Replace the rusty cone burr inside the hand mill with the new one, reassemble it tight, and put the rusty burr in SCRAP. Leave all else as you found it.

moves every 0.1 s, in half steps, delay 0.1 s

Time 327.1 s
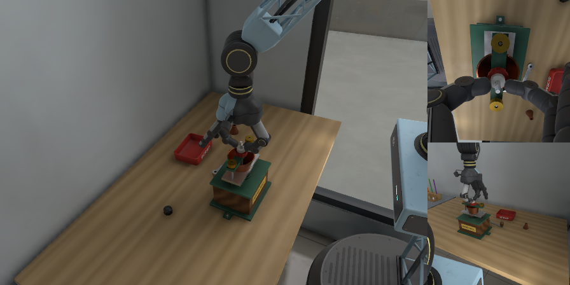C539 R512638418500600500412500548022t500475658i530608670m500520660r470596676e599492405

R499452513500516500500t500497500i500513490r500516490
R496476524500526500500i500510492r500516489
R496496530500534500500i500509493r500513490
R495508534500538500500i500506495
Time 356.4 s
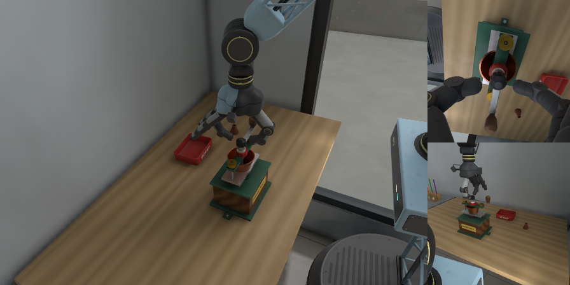C539 R512634417500600500402500518043t500464657i530625657m500530660r470625657e601492410

R500500500500404500500m500495500
R501500499500406500500t500503500m500495500
R501500499500406500500t500506500m500495500e503502523
R501500499500406500500m500495500
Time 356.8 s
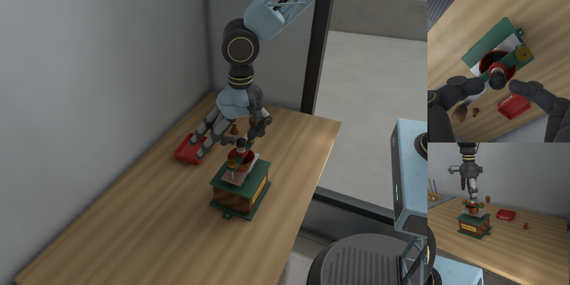C539 R512633417500600500412500453033t500467658i530625657m500524660r470625657e602492413

R500500500500406500500t500505500m500495500
R500500500500406500500t500504500m500495500
R500500500500406500500t500504500m500495500
R501500501500406500500t500505500m500495500
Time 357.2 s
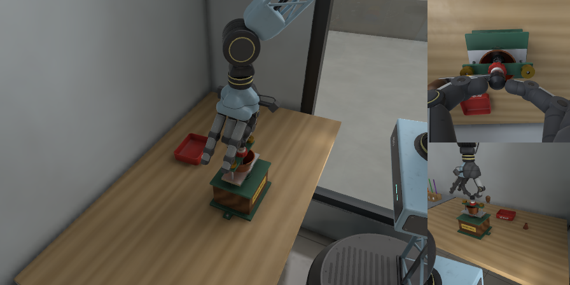C539 R512634417500600500460500409022t500473658i530625657m500518660r470625657e602492417

R503500500500408500500t500505500m500499500
R504500501500436500500t500505499
Rt500501498m500497498
Rt500506496i500495504m500487493r500497502
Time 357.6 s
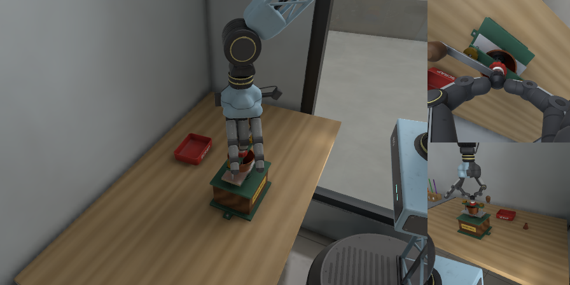C539 R512633417500600500511500401018t500477659i530625657m500518661r470625657e603492420

Rt500511493i500493506m500479488r500494506
Rt500514492i500493506m500476486r500493506
R499500501500502500500i500492506r500492506
Ri500492506r500492506
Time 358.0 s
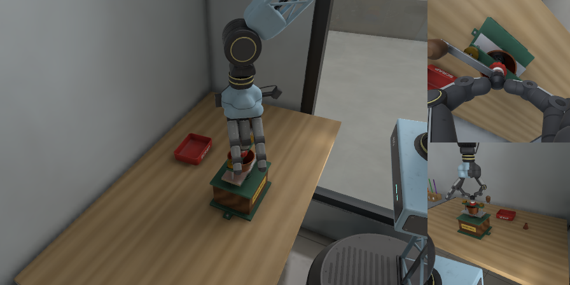C539 R512634417500600500511500401018t500476658i530618662m500517660r470619662e602492419

R499500501500506500500i500492506r500492506
R499500501500532500500i500492505r500492505
R499500501500568500500i500492505r500492505
R499500501500590500500i500492505r500492505
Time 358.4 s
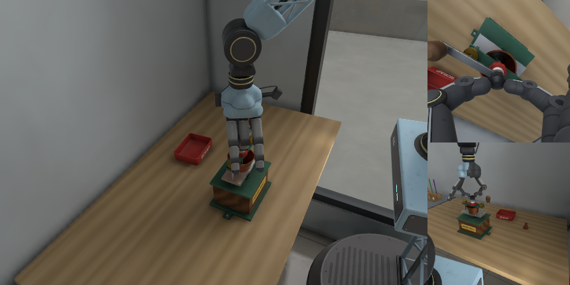C539 R512634417500600500497500400018t500476658i530608670m500517661r470608669e602492418

R499500501500596500500i500492505r500492505
R499500501500596500500
R500500503500596500500
R500500503500594500500
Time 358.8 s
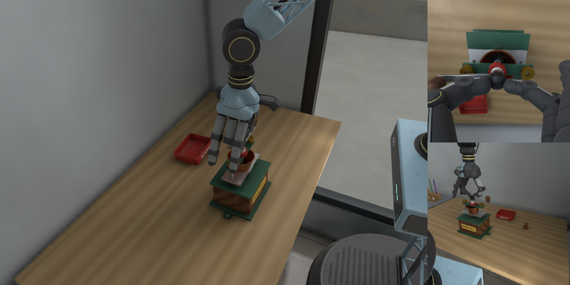C539 R512633417500600500436500423018t500476658i530600675m500517661r470600674e602492414

R500500503500594500500
R501500501500594500500
R501500501500594500500
R501500501500594500500
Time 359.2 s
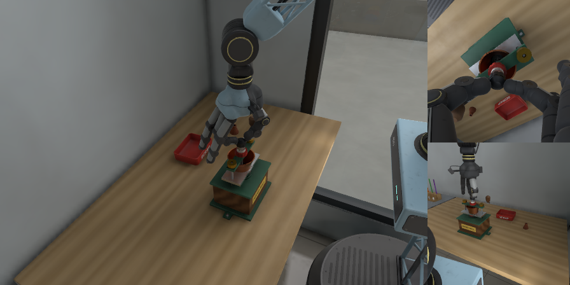C539 R511634417500600500401500487018t500476658i530599675m500517661r470599675e601492411

R501500501500594500500
R501500501500594500500
R504500501500594500500
R503500500500594500500
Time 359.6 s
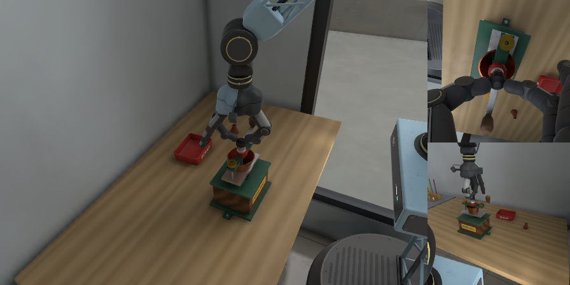C539 R511634418500600500410500543018t500476658i530599675m500517661r470599675e601492408

R503500500500594500500
R503500500500594500500
R503500500500578500500
R501500499500544500500
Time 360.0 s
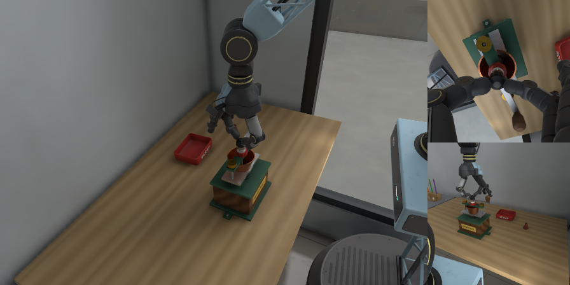C539 R512634418500600500455500589018t500476658i530599675m500517661r470599675e601491405

R501500499
hold
hold
Rt500508496m500486493
R501500499500492500500t500501500m500498500
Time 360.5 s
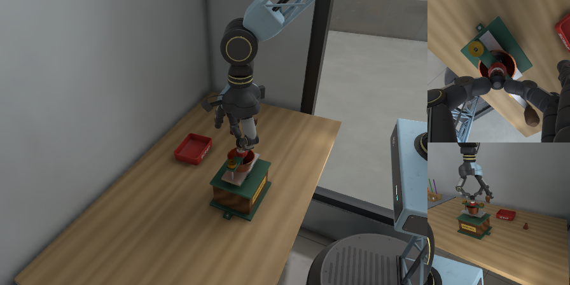C539 R512634418500600500466500594018t500476658i530599675m500517661r470599675e601491405

R501500499500462500500t500499500m500501500
R500500497500430500500
R500500497500410500500t500498500m500501500
R499500499500406500500t500498500m500501500
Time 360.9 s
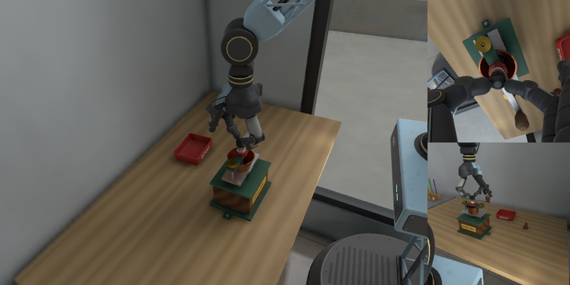C539 R512634417500600500432500573020t500476658i530599675m500519661r470599675e601491407

R500500500500406500500t500495500m500505500
R499500499500408500500t500497500i500512492m500508500r500512492
R500500497500408500500t500499499i500519488m500505499r500515491
R501500499500408500500i500519487m500502499r500516490
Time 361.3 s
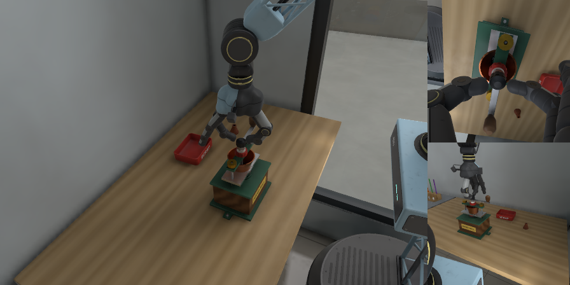C539 R511634417500600500401500517029t500473658i530609669m500525661r470608670e601492410

R500500500500408500500t500501500i500514490r500514490
R500500500500408500500r500507494
R500500500500406500500r500505496
R501500499500406500500i500505496r500505496
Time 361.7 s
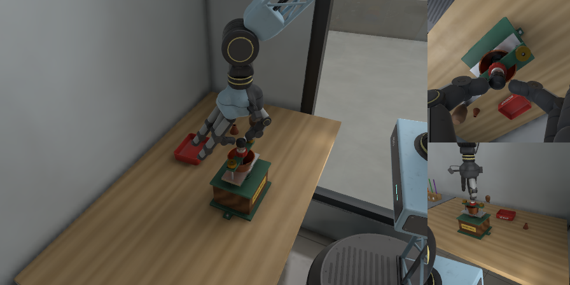C539 R512634417500600500411500454028t500473658i530620661m500525660r470619662e601492413

R500500500500408500500i500505496
R500500500500408500500r500504496
R500500500500408500500
R503500500500408500500r500502498
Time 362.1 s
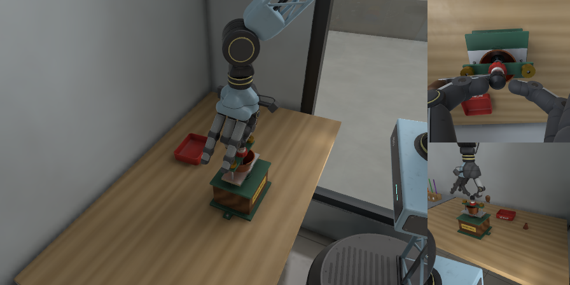C539 R512634417500600500465500406028t500473658i530623659m500525660r470624658e602492416

R503500500500408500500i500502498
R501500499500428500500
R500500500500462500500
hold
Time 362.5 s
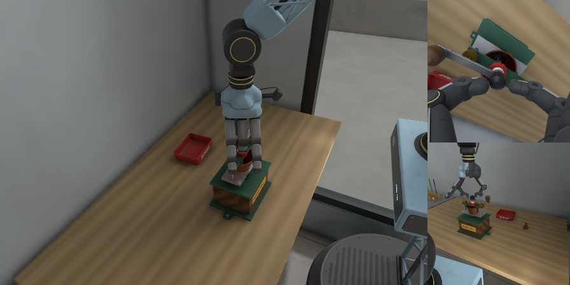C539 R512634417500600500506500400028t500473658i530623659m500525660r470625657e602492418

R500500500500500500500
Ri500503497
Rt500502500i500502498m500498500
R500500500500500500500t500505500m500495500
hold
R500498500t500504500m500495500
